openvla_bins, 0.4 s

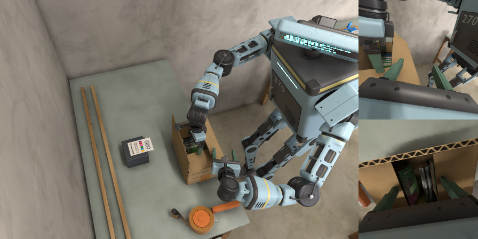R 72 109 1268, -3 61 80, -31 -76 57, 110. L 196 142 1184, 6 -59 81, 100 9 0, 74. Base. Camera 1211, 3 -61 -79

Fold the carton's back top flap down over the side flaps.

128 128 128 128 128 128 255 125 147 151 95 70 111 171 128 128 128
